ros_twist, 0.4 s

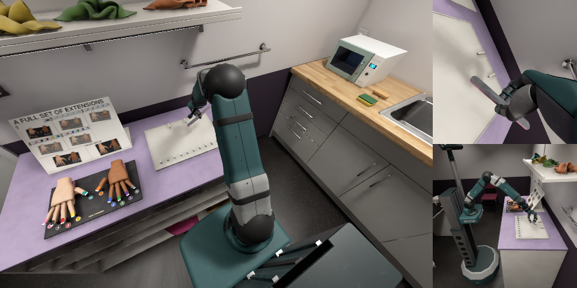R 677 -125 142, 0 -29 -96, 98 18 -6, 12, tips 15 32 123, 20 59 125, 4 59 125. Base. Head -29 52. Camera 6 136 781, 54 -31 -78, -49 -87 0

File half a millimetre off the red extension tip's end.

twist: {linear: {x: -0.251, y: -0.191, z: -0.004}, angular: {x: -0.58, y: 0.20, z: 0.47}}
gripper: {position: 0.000}
thumb: {thumb_x: 0.000, thumb_y: 0.000, thumb_z: 0.000}
index: {index_x: 0.000, index_y: 0.000, index_z: 0.000}
middle: {middle_x: 0.000, middle_y: 0.000, middle_z: 0.000}
cmd_vel: {linear: {x: 0.000, y: 0.000}, angular: {z: 0.000}}
head: {pan: 0.00, tilt: 0.00}
